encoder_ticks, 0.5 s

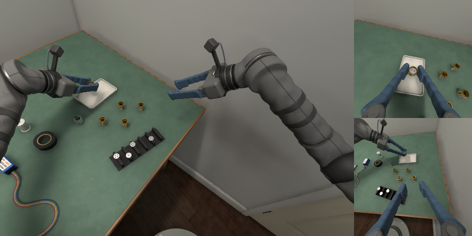R joints 61 5 -56 87 82 -82 -160, 592 189 192, 27 68 -68, 93 -38 0, 36. L joints 30 54 -17 72 -112 65 -60, 670 499 69, 66 -36 -65, -48 -88 0, 23. Camera 199 246 601, 57 -12 -81, 4 -98 17
2745,2103,1415,3035,2977,1119,233,36,2387,2665,1854,2864,778,2791,1366,23

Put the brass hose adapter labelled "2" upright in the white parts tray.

2745,2103,1415,3034,2977,1119,233,36,2389,2633,1857,2827,768,2782,1338,17
